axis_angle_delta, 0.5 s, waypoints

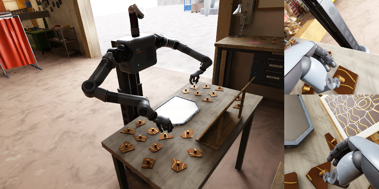R 486 -231 54, 5 6 -100, 71 70 7, 26, tips 17 26 123, 25 69 125, 6 68 125, -13 40 67. L 266 473 53, -3 -6 -100, 50 86 -7, 26, tips 17 -26 124, 25 -68 125, 6 -68 124, -13 -40 67. Base. Camera 1073 -907 802, -66 58 -47, 70 71 -10

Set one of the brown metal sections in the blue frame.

right position: 0.0 0.0 0.0; rotation: -0.30 -0.89 0.35 0.1; gripper: 2.5; thumb: 0.0 0.0 0.0; index: 0.0 0.0 0.0; middle: 0.0 -0.1 0.0; ring: 0.0 0.0 -0.1
left position: 0.1 0.1 -1.9; rotation: 0.90 -0.16 0.41 0.5; gripper: 1.6; thumb: 0.0 -0.6 0.0; index: 0.0 0.5 0.0; middle: 0.0 0.5 0.0; ring: 0.0 0.0 0.0
base: 0.0 0.0 0.0
